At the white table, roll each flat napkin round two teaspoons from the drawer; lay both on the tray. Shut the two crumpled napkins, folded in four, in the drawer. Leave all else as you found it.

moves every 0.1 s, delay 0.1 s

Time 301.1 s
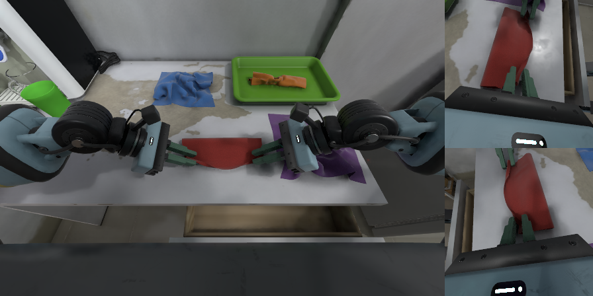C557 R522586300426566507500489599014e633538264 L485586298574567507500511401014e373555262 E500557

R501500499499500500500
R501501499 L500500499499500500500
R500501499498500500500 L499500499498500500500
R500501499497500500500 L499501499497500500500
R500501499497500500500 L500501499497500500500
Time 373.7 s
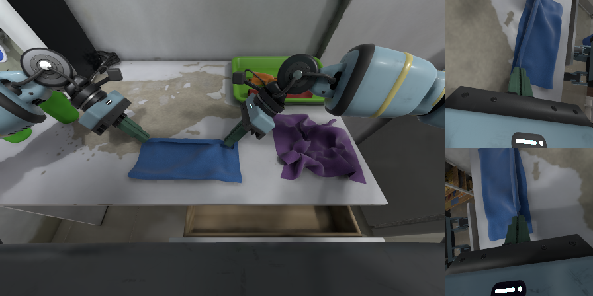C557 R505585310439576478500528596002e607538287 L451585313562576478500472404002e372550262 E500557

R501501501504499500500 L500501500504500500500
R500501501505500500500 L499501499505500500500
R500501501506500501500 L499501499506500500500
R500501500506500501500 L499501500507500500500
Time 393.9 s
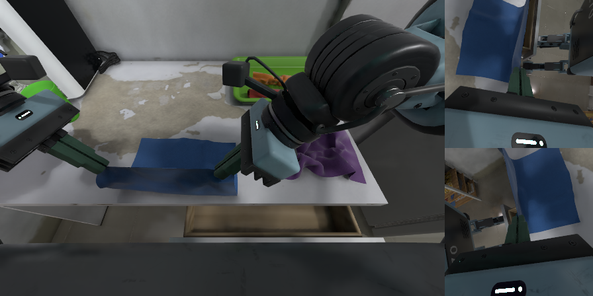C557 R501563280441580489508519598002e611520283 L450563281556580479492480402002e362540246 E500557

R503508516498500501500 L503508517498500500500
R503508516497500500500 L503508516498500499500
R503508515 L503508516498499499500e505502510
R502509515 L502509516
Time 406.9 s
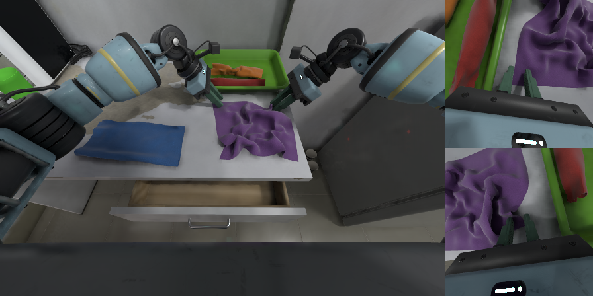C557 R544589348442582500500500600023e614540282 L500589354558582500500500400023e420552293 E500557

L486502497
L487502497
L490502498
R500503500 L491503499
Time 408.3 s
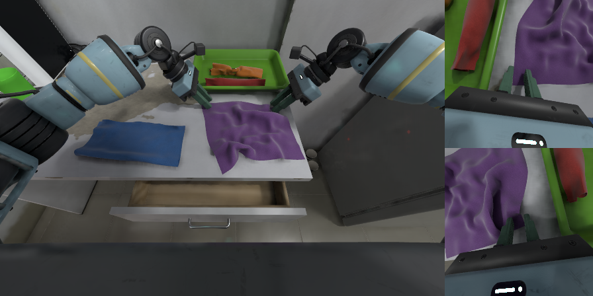C557 R544589348442582500500500600020e614540282 L492589352558582500500501400020e413553291 E500557

R500503498500500499497 L500503498499500501497
R500503498 L500503498
R500503498500500500497 L500503498500500501497
R500503498 L500503497
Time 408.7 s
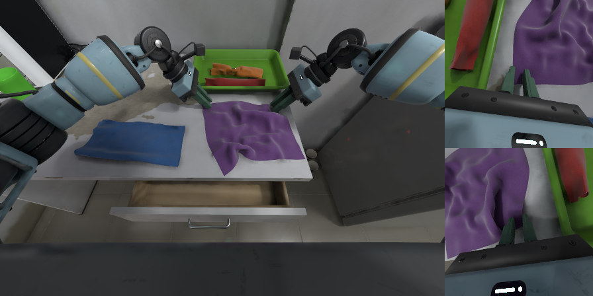C557 R544589348442582500500500600014e615540281 L492589351557582500500500400014e413553291 E500557

R501503497500500500497 L500504497500500500497
R501503497 L500504497
R500503498500500499497 L500503498499500500497
hold
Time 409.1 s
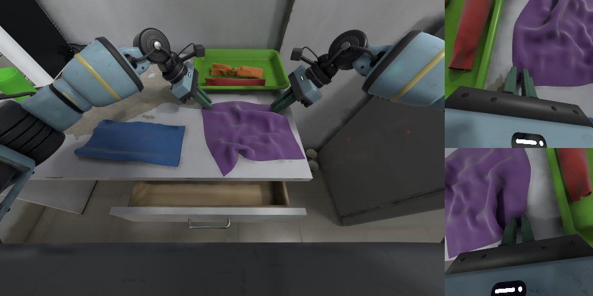C557 R544589347442582500500500600007e616540281 L492589350558582500500501400007e412553291 E500557

R500503500500500500497 L500504499499500501497
hold
L500503499
L500503500500500500500
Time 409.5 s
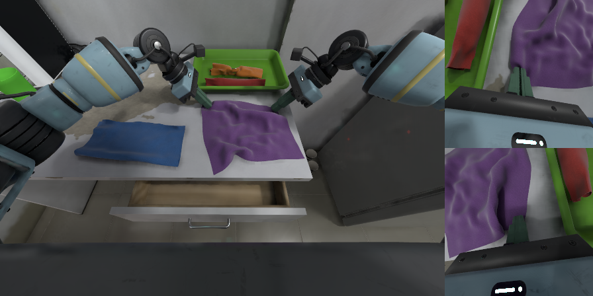C557 R544589347442582501500499600000e616540281 L492589350557582500500500400002e412553291 E500557

hold
hold
R500500500500500500523
R499500500499500499500
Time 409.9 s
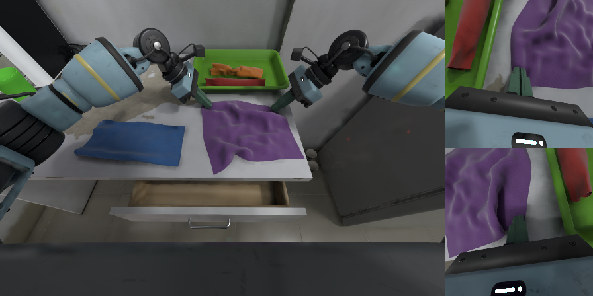C557 R544589347442582501500499600008e616540281 L492589350558582500500501400002e411553291 E500557

R498497500
R498494501
R498494501
R496497501
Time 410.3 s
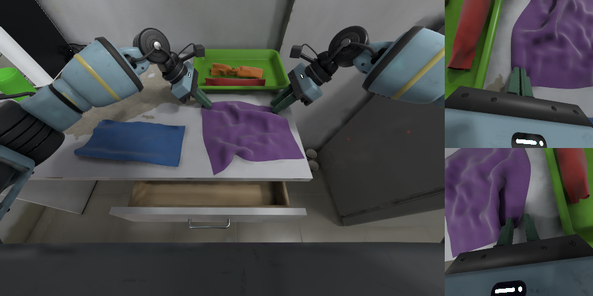C557 R543587347443582500500500600023e615539281 L492589350558582500500501400002e411553291 E500557

R494499501
R493500502
R494500501
R495501501
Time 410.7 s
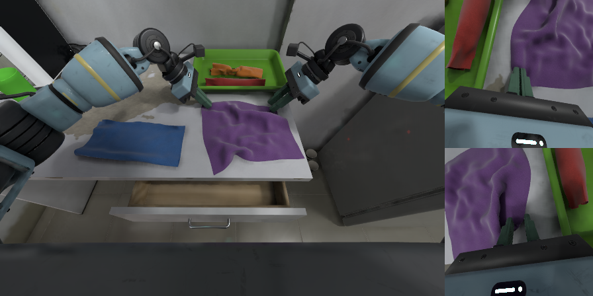C557 R540587347443582500500500600023e614539282 L492589350558582500500500400002e411553291 E500557

hold
hold
hold
hold
R499500500499501499500
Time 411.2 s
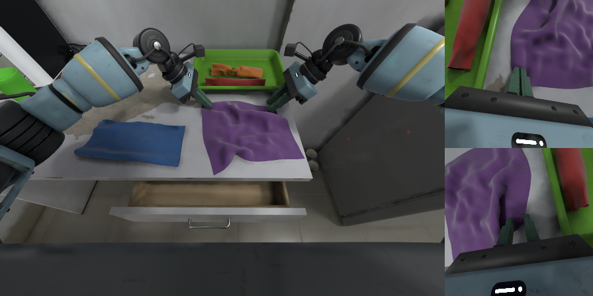C557 R540587347443582500500500600023e613539283 L492589350558582500500500400002e411553291 E500557

R499500501499503499500
R498500502500506499500
R497499502501508499500
R496499502500509499500
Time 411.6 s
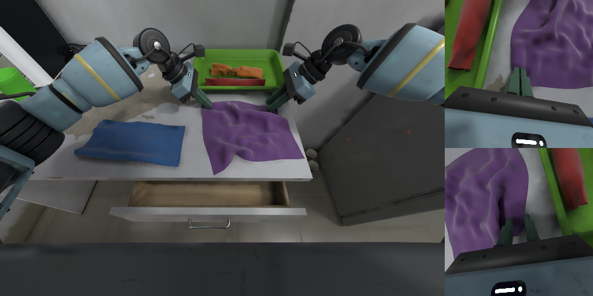C557 R539587348444583504508500600023e614538282 L492589350558582500500500400002e411553291 E500557

R496500502500510499500
R496500502500509499500
R497500501500508499500
R498504501500505499500
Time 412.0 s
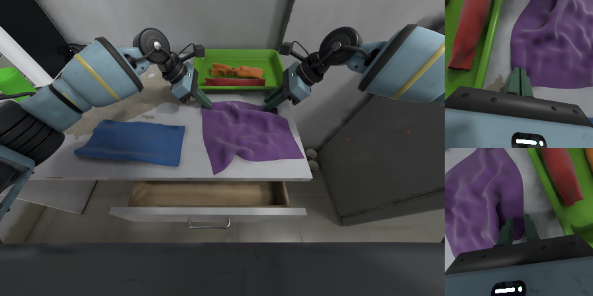C557 R537586348447584512522500598023e614537282 L492589350558582500500500400002e411553291 E500557

R500508501
hold
R500502500
hold
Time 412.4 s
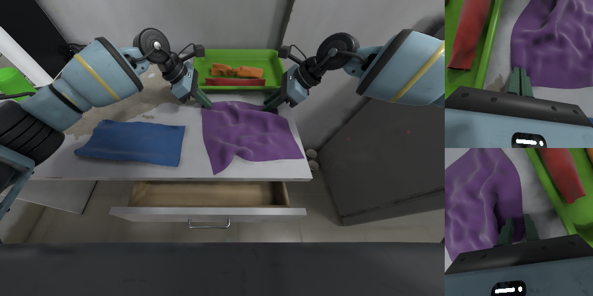C557 R537588348447584513524500597023e614538282 L492589350558582500500500400002e411553291 E500557

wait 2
R500501500
R500503500
R500503500
R500503501
R500503500
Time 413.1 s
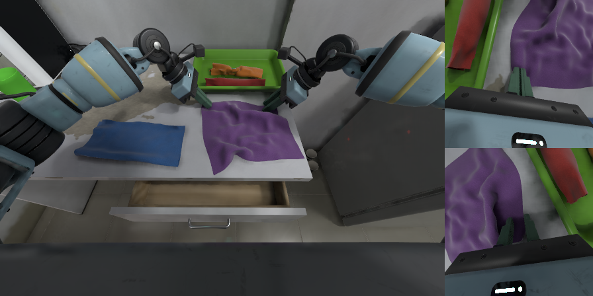C557 R537589349447584513524500597023e614538282 L492589350558582500500501400002e411553291 E500557

R500504500
hold
R500503500499500500497
R500504499500500500497
R500504498500500499497
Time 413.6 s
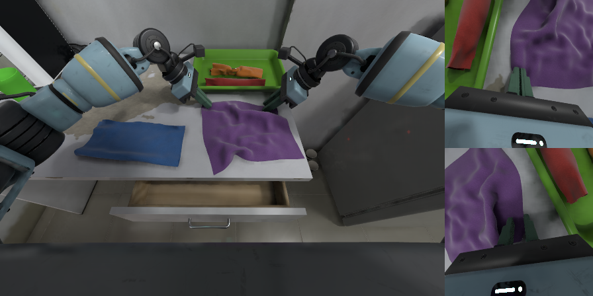C557 R537589348447584513524500597020e615538282 L492589350558582500500501400002e411553291 E500557

R499504498500500499497
R499503498500500500497
R500504497
R500504497499500500497
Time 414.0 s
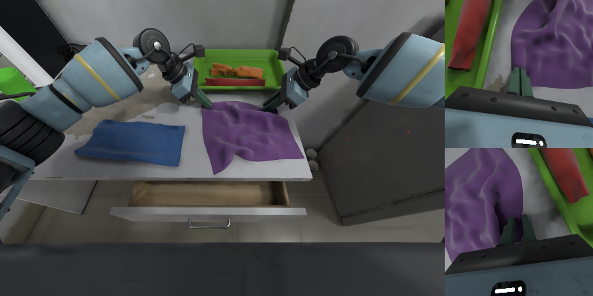C557 R537589347447584513524500597016e615538281 L492589350558582500500501400002e411553291 E500557

R499503498
R499503498499500499497
hold
R500504499500500500497
